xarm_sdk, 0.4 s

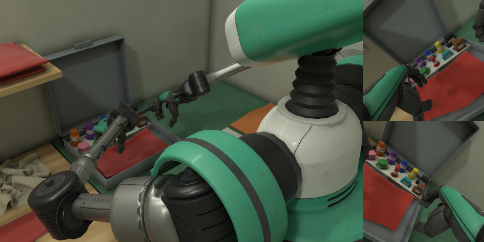R 626 -161 92, 12 6 -99, 99 8 12, 38, tips 15 21 124, 24 73 126, 7 74 125, -10 40 66, -21 39 60. L 616 45 94, 11 -4 -99, -99 2 -11, 37, tips 15 -21 124, 23 -73 125, 6 -73 125, -10 -41 66, -21 -39 59. Base. Camera -194 457 789, 63 -53 -56, -64 -77 0
right.set_servo_cartesian([626.0, -161.4, 92.3, 173.0, -2.7, 94.7])
right.set_gripper_position(334)
right.move_thumb(14.6, 20.6, 124.1)
right.move_index(23.9, 73.1, 125.7)
right.move_middle(6.6, 73.5, 125.2)
right.move_ring(-9.6, 40.0, 65.7)
right.move_little(-21.2, 39.1, 59.7)
left.set_servo_cartesian([615.5, 45.3, 93.9, -173.5, -2.4, -91.4])
left.set_gripper_position(332)
left.move_thumb(14.7, -20.8, 124.2)
left.move_index(23.3, -73.3, 124.9)
left.move_middle(6.2, -73.1, 125.4)
left.move_ring(-9.6, -40.5, 65.5)
left.move_little(-21.3, -38.8, 59.3)
base.move(0.0, 0.0, 0.0)

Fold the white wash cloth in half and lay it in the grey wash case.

right.set_servo_cartesian([561.9, -218.7, 97.7, 175.1, -1.6, 95.6])
right.set_gripper_position(335)
right.move_thumb(14.7, 20.4, 124.2)
right.move_index(23.8, 73.2, 125.7)
right.move_middle(6.6, 73.6, 125.2)
right.move_little(-20.7, 39.2, 59.1)
left.set_servo_cartesian([553.2, -10.0, 95.8, -175.4, -1.7, -92.3])
left.set_gripper_position(333)
left.move_thumb(14.8, -20.5, 124.2)
left.move_index(23.3, -73.4, 124.9)
left.move_middle(6.2, -73.2, 125.4)
left.move_ring(-9.6, -40.6, 65.5)
left.move_little(-21.0, -38.8, 59.3)
